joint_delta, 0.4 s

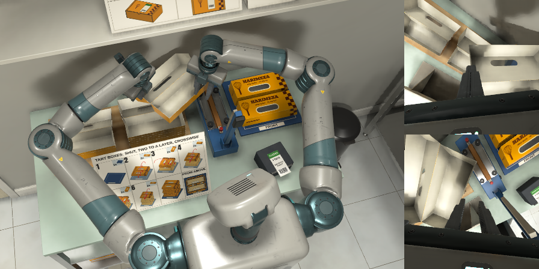R joints 99 23 -84 93 -84 95 113, 630 -54 356, 6 6 -100, -65 -75 -9, 34. L joints 96 34 -82 99 82 -94 106, 683 167 345, 26 1 -96, 65 -74 17, 0. Torso joints 849. Base. Camera -165 203 1578, 45 -15 -88, -26 -97 3

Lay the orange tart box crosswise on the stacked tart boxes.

R505461495491475477672500 L500500501500500501500500 B500500500
